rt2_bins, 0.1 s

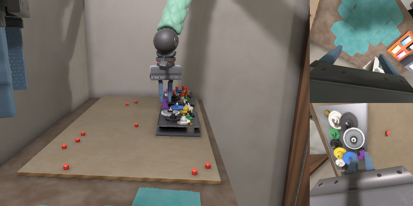R 322 -604 907, 0 1 -100, 97 -25 0, 19. L 739 -13 1094, 0 0 -100, 0 100 0, 110. Base. Camera 693 297 1153, -33 -91 -26, -94 34 0

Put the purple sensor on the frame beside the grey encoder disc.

0 128 128 127 127 128 118 255 128 128 128 128 128 128 0 128 128 128
